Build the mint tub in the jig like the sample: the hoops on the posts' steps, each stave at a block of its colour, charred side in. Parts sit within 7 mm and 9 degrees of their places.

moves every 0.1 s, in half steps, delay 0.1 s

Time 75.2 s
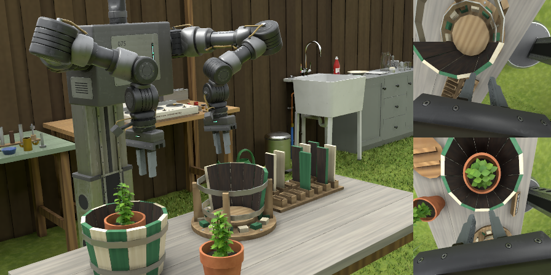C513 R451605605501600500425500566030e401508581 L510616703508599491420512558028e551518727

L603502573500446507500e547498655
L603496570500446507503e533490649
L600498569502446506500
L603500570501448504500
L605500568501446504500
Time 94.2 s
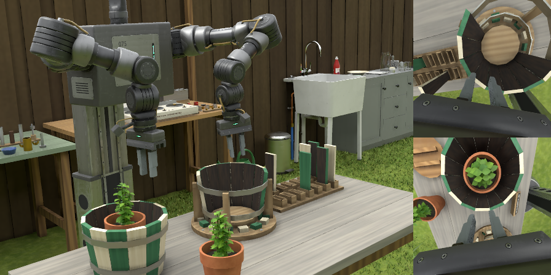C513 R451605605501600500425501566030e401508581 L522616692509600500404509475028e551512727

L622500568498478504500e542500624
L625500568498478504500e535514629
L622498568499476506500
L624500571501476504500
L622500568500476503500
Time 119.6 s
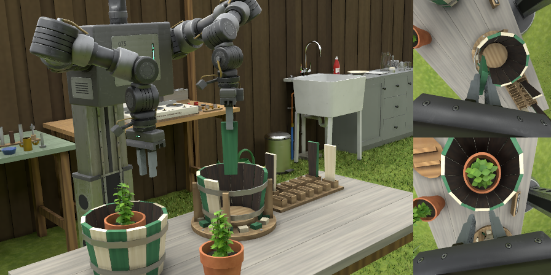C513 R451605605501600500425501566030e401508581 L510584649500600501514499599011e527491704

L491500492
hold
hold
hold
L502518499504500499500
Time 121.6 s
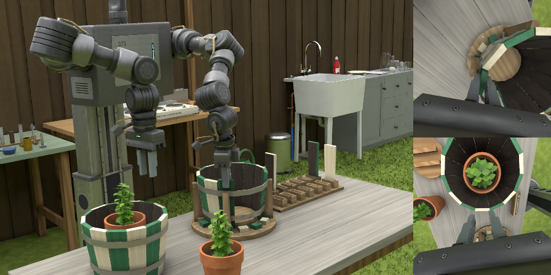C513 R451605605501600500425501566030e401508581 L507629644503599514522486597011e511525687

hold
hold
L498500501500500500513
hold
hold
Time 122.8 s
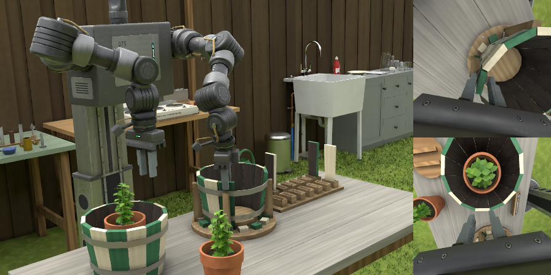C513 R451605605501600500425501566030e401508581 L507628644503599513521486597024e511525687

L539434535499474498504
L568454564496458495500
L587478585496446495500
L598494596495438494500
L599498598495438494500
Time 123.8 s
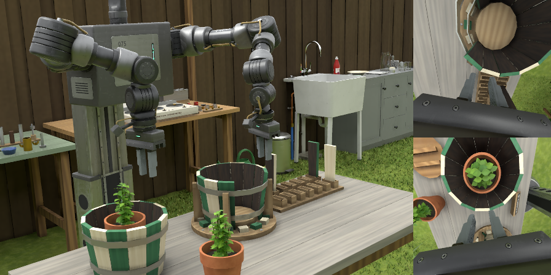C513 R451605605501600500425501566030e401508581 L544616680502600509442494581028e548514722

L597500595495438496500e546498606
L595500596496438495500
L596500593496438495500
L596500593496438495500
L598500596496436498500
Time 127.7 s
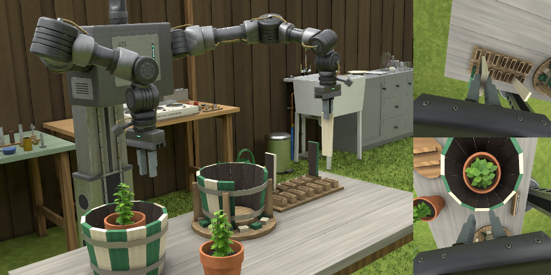C513 R451605605501600500425501566030e401509581 L609596745500600500426500433011e561511778

L409448403500470500500e493448480
L403464398501468502500e493460468
L400472395500468503500e494464452
L399482393500466503500e494472442
L400488395498466501500e494480432
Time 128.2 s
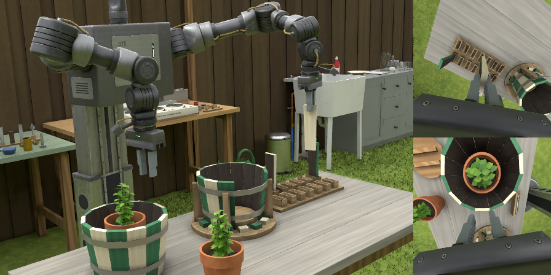C513 R451605605501600500425501566030e401509581 L587585721500600500446501416011e559500774

L400492395500468500500e489478423
L400494395500468500500e486480415
L399496393498468501500e483488408
L399500393498466501500e479496406
L401500397498466501500e468488399
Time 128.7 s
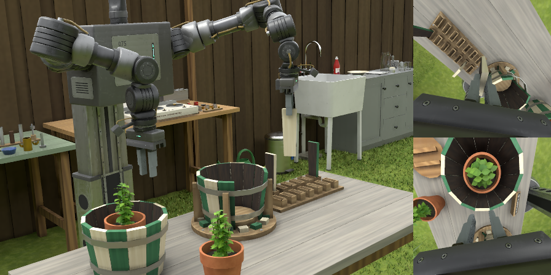C513 R451605605501600500425501566030e401508581 L564583695500600500470500404011e557495755

L401500397500468500500e460486395
L403498395500468500500
L399498393498468501500
L400498395498466501500
L403500398500468500500e431496396
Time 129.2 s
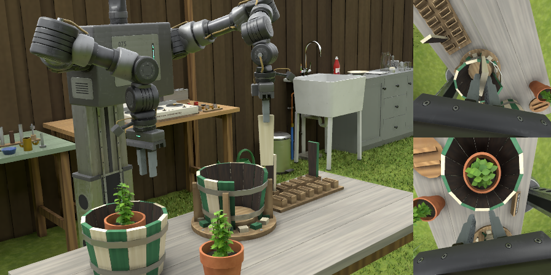C513 R451605605501600500425501566030e401508581 L540583669500600500498500400011e548494729

L409500403500470500500e425494401
L416498413500472500500e426498413
L432498431498478501500e443508435
L454500452498484501500
L479500476
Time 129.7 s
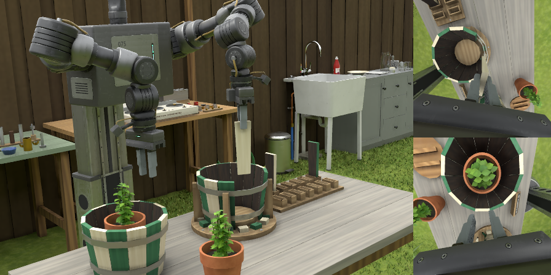C513 R451605604501600500425501566030e401508581 L520583648500600501520501402011e532494707

L494500492
hold
hold
hold
L500518497503500498500
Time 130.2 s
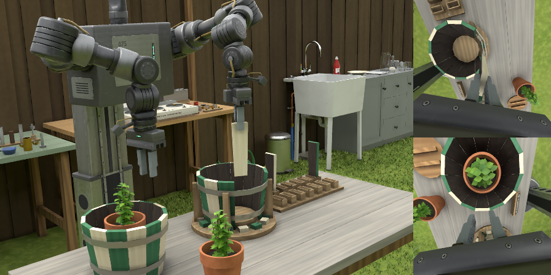C513 R451605605501600500425501566030e401509581 L519584646499600500523500403011e529495704

L501542494506500498500
L501568494510500500500
L501580492511500502500
L502594493511500502500
L501600494511500502500
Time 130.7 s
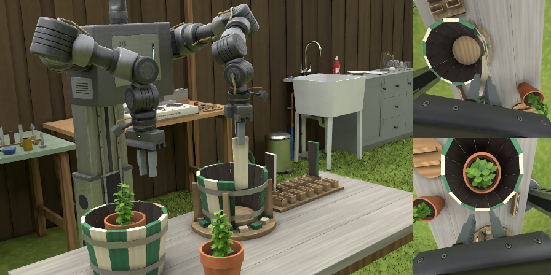C513 R451605605501600500425501566030e401509581 L519597644499600507523507403011e525503698

L500600497508500501500
L499592498506500501500
L501580502503500500500
L500570503503500500500
L501554502
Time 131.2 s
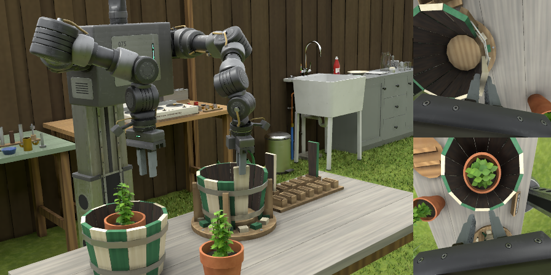C513 R451605605501600500425501566030e401508581 L519620644498599513523513404011e518522691

L498542501
L500532503
L500528503
L500520503
hold
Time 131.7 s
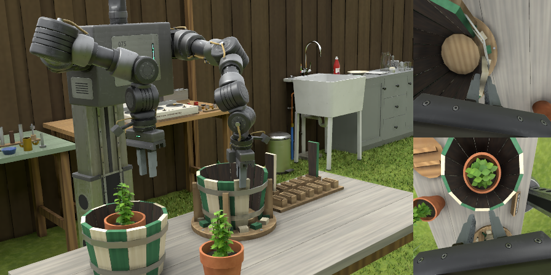C513 R451605605501600500425501566030e401509581 L519629644498599514523514404011e516530689

hold
hold
L500498500500500500513
hold
hold
hold
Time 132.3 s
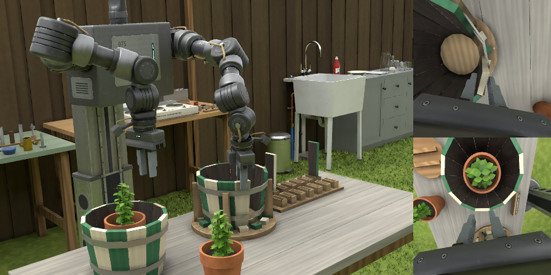C513 R451605605501600500425501566030e401509581 L519630644498599514523514404024e515531689

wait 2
L500476497
L503450500500502500503
L520426523500508500500
L537420552498514501500
L560430585497522502500
L573448606496526505500
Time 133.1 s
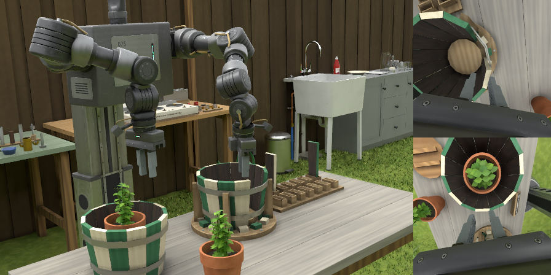C513 R451605604501600500425501566030e401509581 L522618648499599514518514403027e523520694

L580466618496530505500
L581476619496530505500
L582484621497530502503
L581488619497530502500
L581490619497532502500
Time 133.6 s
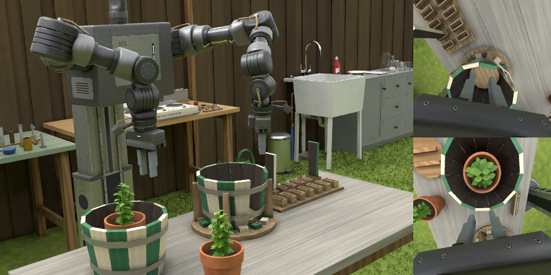C513 R451605605501600500425501566030e401509581 L540609676498599510494510401027e547509721

L582494621497532502500
L581496619497530502500
L582500621497530502500e535502629
L581500619497532502500e529516634
L581502619496532501503e519520631
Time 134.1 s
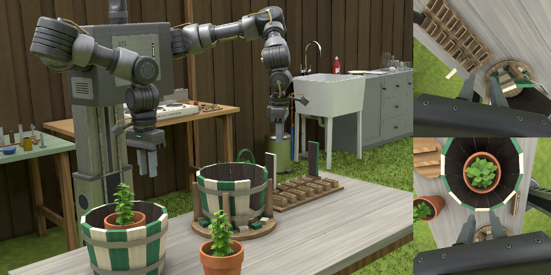C513 R451605605501600500425501566030e401508581 L560607705499600507468506405030e559506752

L581504619497530500500e509514621
L584506620497530500500e502520612
L582508621497532500500e496520606
L581512619496532501500e491520597
L580518618497532500500e488526587
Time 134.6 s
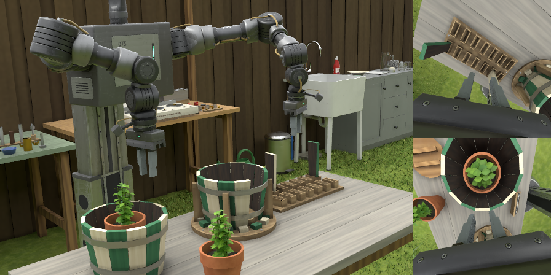C513 R451605605501600500425501566030e401509581 L579609735499600504444503417033e561511782

L581524617497532500500e489530574
L578538612497530500500e490542556
L572550604497528500500
L547568572499520498500
L529574541499512498500
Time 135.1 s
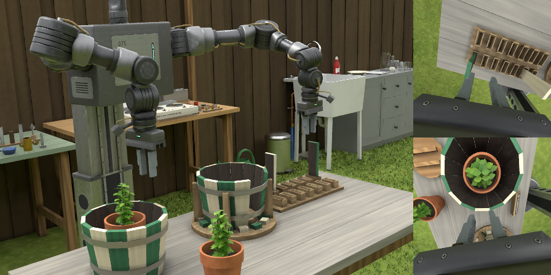C513 R451605605501600500425501566030e401509581 L598616763499600501425500433033e558519798

L510570513
L504558502
L500532497
L499512498
hold
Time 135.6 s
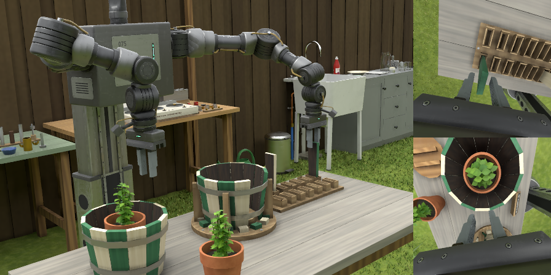C513 R451605605501600500425501566030e401508581 L602631768500600500422500438033e558527796

hold
L500500500
L500500500500500500467
hold
hold
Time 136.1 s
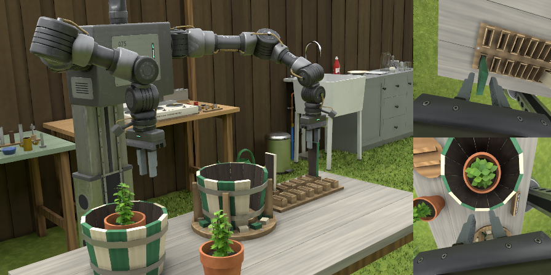C513 R451605605501600500425501566030e401509581 L601631768500600500422500437033e558527796

hold
hold
hold
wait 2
L500474500
L500444500
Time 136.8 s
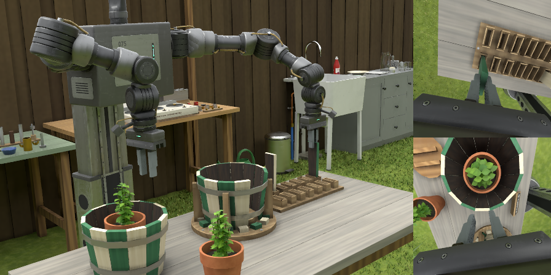C513 R451605605501600500425501566030e401508581 L601631768500600500422500437011e558527796

L500406500
L495384494500502500500
L482382473500510500500
L463398445500520500500
L446424416501532502500
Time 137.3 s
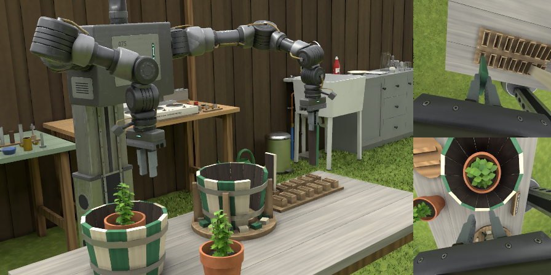C513 R451605605501600500425501566030e401508581 L600610766501600500421500439011e557516802

L434448397501540502500e509462458
L430464388501544502500
L428470386500544500500
L428472389500542500500
L426472390498542501500
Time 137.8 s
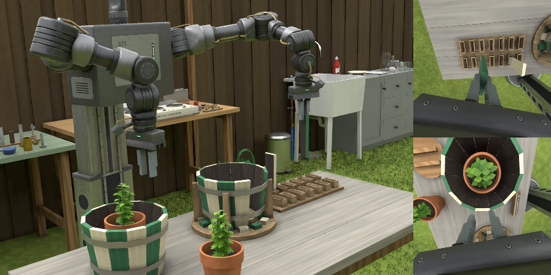C513 R451605605501600500425501566030e401508581 L586597743501600501406501467011e558508793

L426474390500542503500
L428474389500544500500e501468406
L430474388500544500500e493452398
L427474387500544500500e487454394
L427472387498542501500e482462393
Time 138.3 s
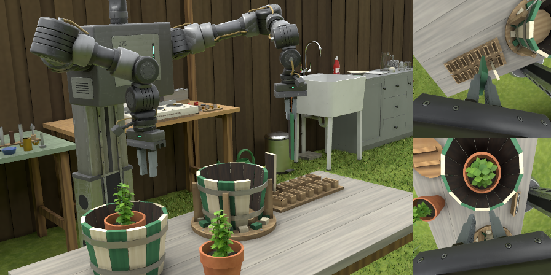C513 R451605605501600500425501566030e401509581 L569591715501600500400501503011e560501771

L427474387498542501500
L429474390500542500500
L428474389500544500500
L428474389500544500500
L427476387498544501500
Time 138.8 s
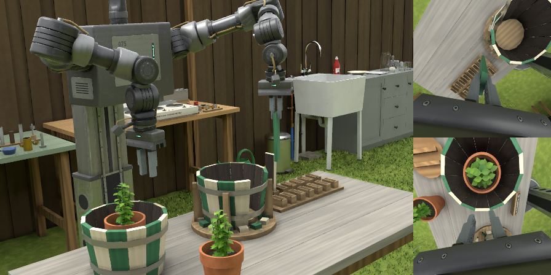C513 R451605605501600500425501566030e401509581 L552584688501600500408500539011e554494745

L427478387500542500500
L428480389500542500500
L430486392500542500500
L435496401498540501500
L455514431497528500500
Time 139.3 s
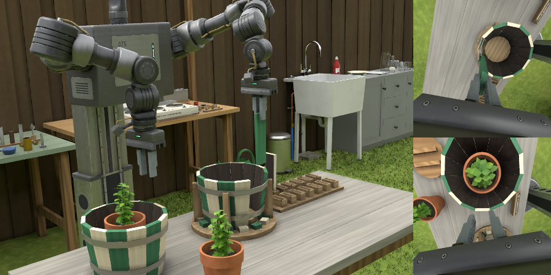C513 R451605605501600500425501566030e401509581 L535580660500600501428500569011e540491718

L477528463497514500500
L494524489
L500512500
L502500503500500500500
hold
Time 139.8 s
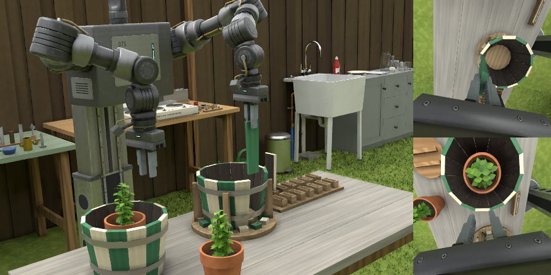C513 R451605605501600500425501566030e401509581 L529584650500600500437500578011e534494709

hold
L500520497503502500500
L503542498505502504500
L506568498509502506500
L508582497510500507500
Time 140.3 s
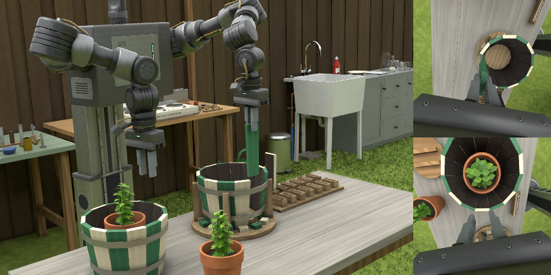C513 R451605605501600500425501566030e401509581 L529587650499600501438498578011e533496707

L505596494510500507500
L504602495508500507500
L500598497505500504500
L500594500505500504500
L498582501
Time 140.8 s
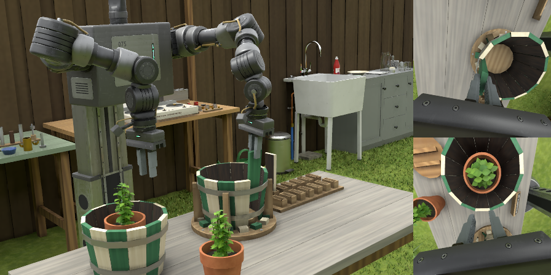C513 R451605604501600500425501566030e401509581 L530610649493599509438489578011e529514699

L500568503501500502500
L500552503
L498542501
L498534501500500500500
L498530501
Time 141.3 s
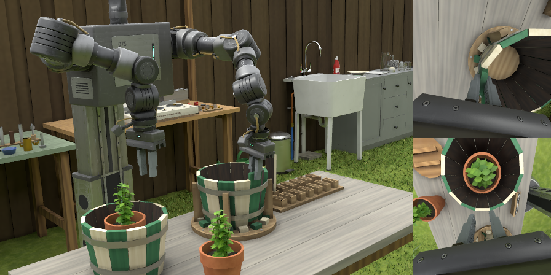C513 R451605605501600500425501566030e401509581 L530626649492599511438487578011e526526696

L498518501
hold
hold
L501500502
hold
L500500500500500500513
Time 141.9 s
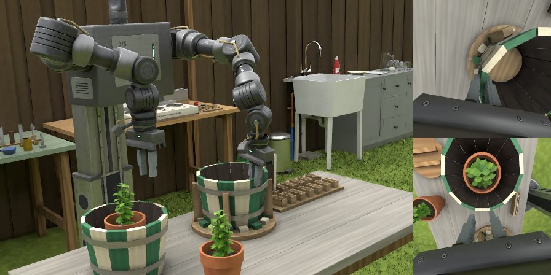C513 R451605605501600500425501566030e401509581 L530630650492599511439487578011e525529696

hold
hold
hold
hold
hold
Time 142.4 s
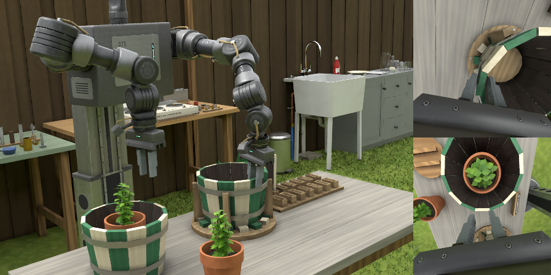C513 R451605605501600500425501566030e401509581 L529630650492599511439487578024e525529696

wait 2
L502476499e506492501
L506454501500498500503e512474506
L512436519502486499500e538454527
L516440548502472496504
L522454579501458494500
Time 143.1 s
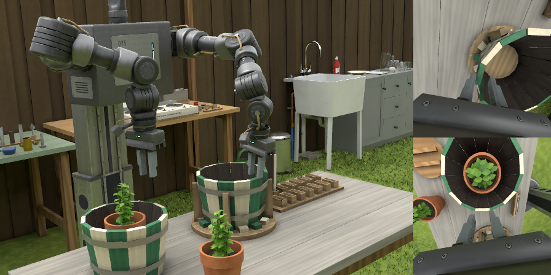C513 R451605604501600500425501566030e402508581 L531621652492599511434487574028e528525698

L531470597500448493500
L532490609500440493500
L532496609500440493500
L530500605500440493503
L530500605500440493500
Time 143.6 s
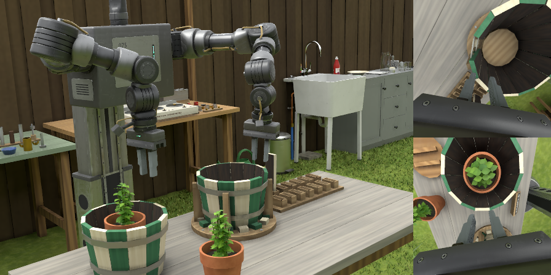C513 R451605605501600500425501566030e401509581 L538616675494600507408492538031e548519721

L528500607500440493500
L531500607500440493500
L532500609498440494500
L533500606499440496500
L531502607498440497503e521500617
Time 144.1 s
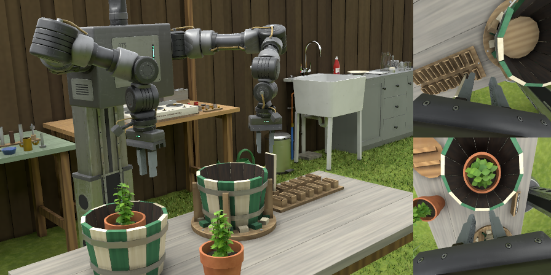C513 R451605605501600500425501566030e401509581 L545616701498600504401498488031e559521749

L532506604498440497500
L531512607496440495500
L529522601498444497500
L520542573498460497500
L512560539499478498500
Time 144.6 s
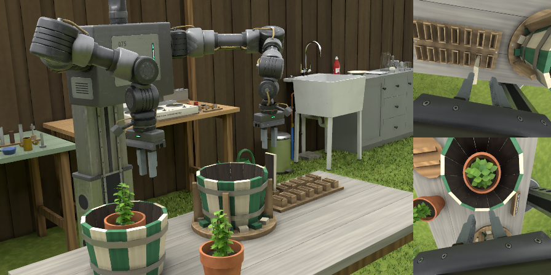C513 R451605605501600500425501566030e401509581 L552619727500600500418500442034e562523777

L504564512
L500554500
L498532497
hold
hold
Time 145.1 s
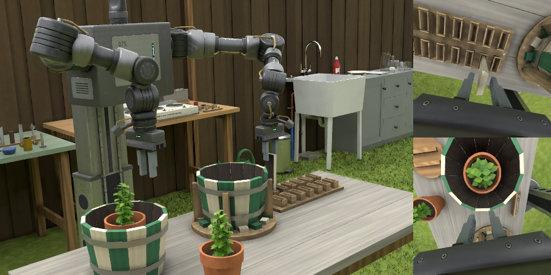C513 R451605604501600500425501566030e401509581 L553631729500600500422500438034e561531781

hold
hold
L502498499500500500466
hold
hold
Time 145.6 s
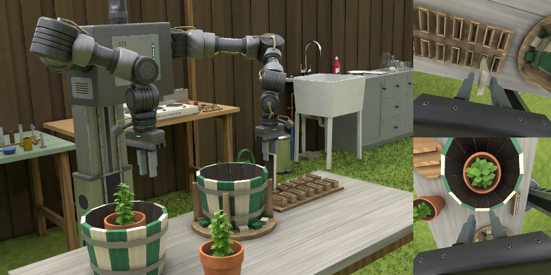C513 R451605605501600500425501566030e401509581 L553631729500600500422500438034e561531781

hold
hold
hold
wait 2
L500476500
L500448500e502464506
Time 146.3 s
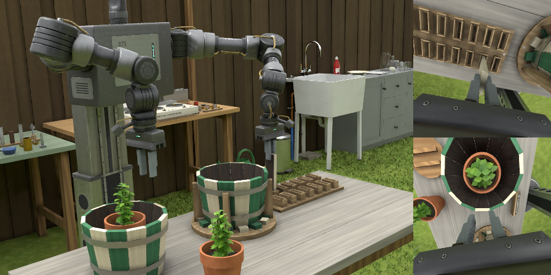C513 R451605605501600500425501566030e401509581 L553631729500600500422500438011e561531781

L500410500e503440510
L497384500
L496364491500504500500e495410504
L493360478500510500500e492388486
L488374454501520502500e490390457
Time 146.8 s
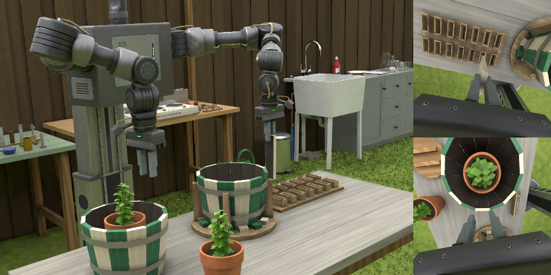C513 R451605605501600500425501566030e401509581 L552609729500600500421500438011e561517784

L482396431503530500500e488404431
L479424416503538500500e485420414
L478448409500542500500e484440409
L475468408500544500500e485462411
L477480410500542500500e485478411
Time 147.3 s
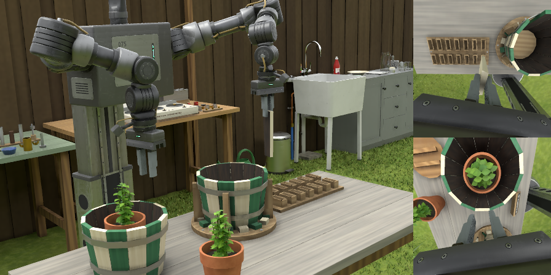C513 R451605605501600500425501566030e401509581 L549586713500600501408500460011e558495768

L477490410500542500500e482488411
L477494407498542501500e479490413
L475498408498542501500
L475498408499542498500
L475500408499544498500
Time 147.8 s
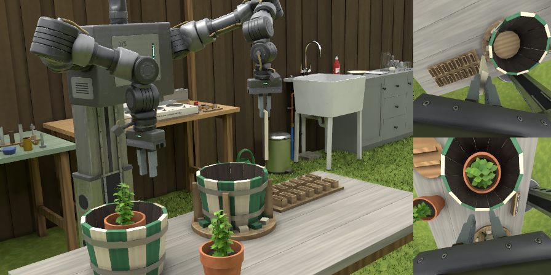C513 R451605605501600500425501566030e401508581 L543583691500600500400500495011e553491746

L477498410499542498500
L477500410500542500500
L478500411500542500500
L479500423500536500500
L484498439497528500500
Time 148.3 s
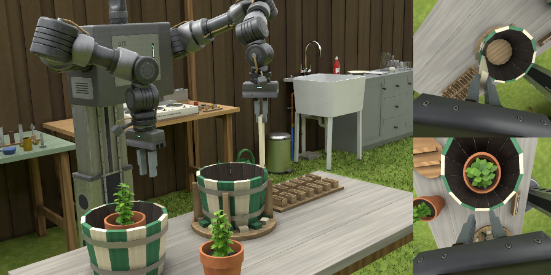C513 R451605605501600500425501566030e401509581 L538584668500600501405500531011e544491725

L490498467497516500500
hold
hold
hold
L500500500
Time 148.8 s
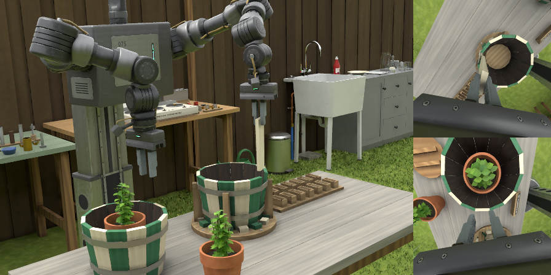C513 R451605605501600500425501566030e401509581 L536583660500600500410501543011e540492718

L500510497501500502500
L504530495504500505500
L508554497506500508500
L509574498504498509500
L508588497504500509500
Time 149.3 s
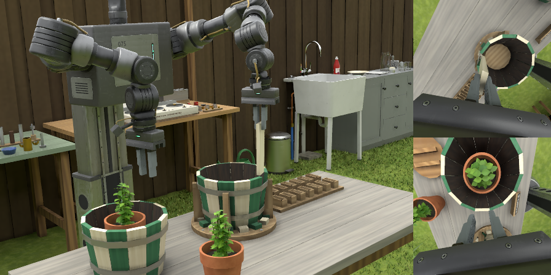C513 R451605605501600500425501566030e401509581 L536589660497600502410497543011e540496716

L508598497504500509500
L503600498504500509500
L502596499503500508500
L500588500
L500576500500500503500
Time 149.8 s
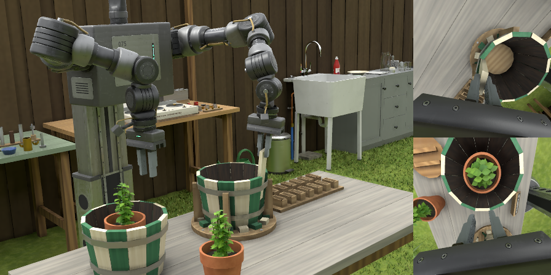C513 R451605605501600500425501566030e401508581 L538612659489599506410488542011e540513710

L498562501
L498546501
L497536502500500500500
L498532501
L498524501
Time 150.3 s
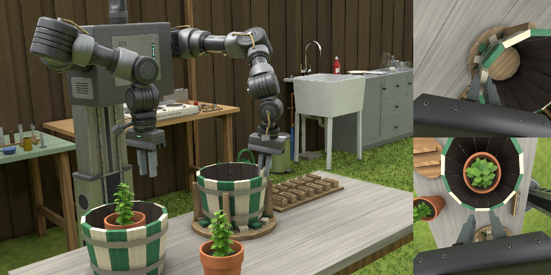C513 R451605605501600500425501566030e401508581 L538626659488599506410487542011e538524708

L498514501
hold
hold
L500500500501500502513
hold
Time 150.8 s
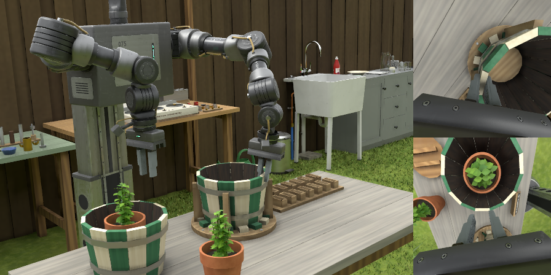C513 R451605605501600500425501566030e401509581 L537630659488599506410486542011e538527708

hold
hold
hold
hold
R499490483500512500504 L503478500
R499484463500526500512 L505456504
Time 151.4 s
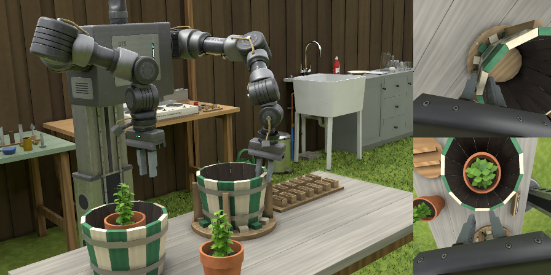C513 R451605605501600500425501566030e401509581 L537630659487599506411486542024e537527707

R499482436500544500500 L509442531498500497500
R497486417500558500510 L508446564499500496500
R498490398500570500500 L511452594499500496500
R499492390498578501510 L513460603498500497503
R499496383498580501500 L514464610496500495500
